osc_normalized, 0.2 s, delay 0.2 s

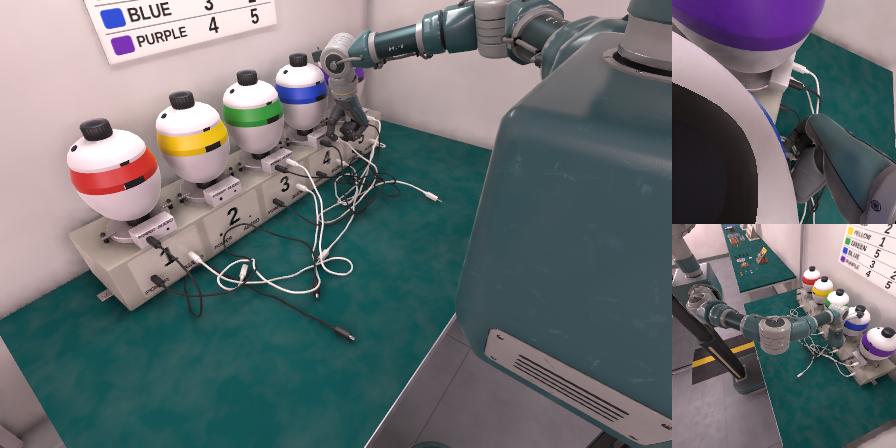R 624 -369 112, 24 40 -88, -25 -86 -45, 0, tips 14 36 106, 19 55 108, 6 45 62, -10 43 56, -22 42 50. Base. Camera 63 287 538, 51 -59 -62, -77 -64 -3

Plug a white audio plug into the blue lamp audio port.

[0.012, 0.002, 0.000, 0.000, 0.000, 0.000, 1.00, 0.000, 0.000, 0.000, 0.000, 0.000, 0.000, 0.000, 0.000, 0.000, 0.000, 0.000, 0.000, 0.000, 0.000, 0.000, 0.000, 0.000, 0.000]
